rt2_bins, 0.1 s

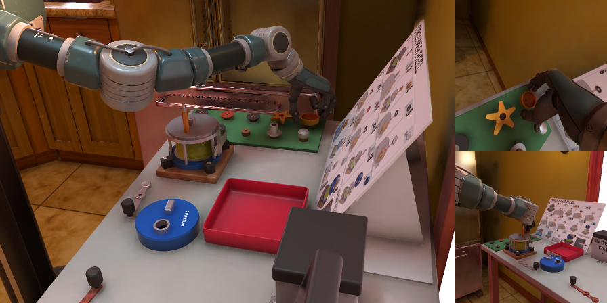R 723 58 35, 1 -1 -100, 93 37 1, 53, tips 15 13 124, 24 80 125, 7 81 126, -10 40 66, -21 39 59. Base. Camera 641 -951 554, -10 85 -52, 99 8 -6

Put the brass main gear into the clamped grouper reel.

0 129 128 127 128 128 128 140 128 130 128 128 126 128 128 126 128 128 128 128 128 128 128 128 128 128
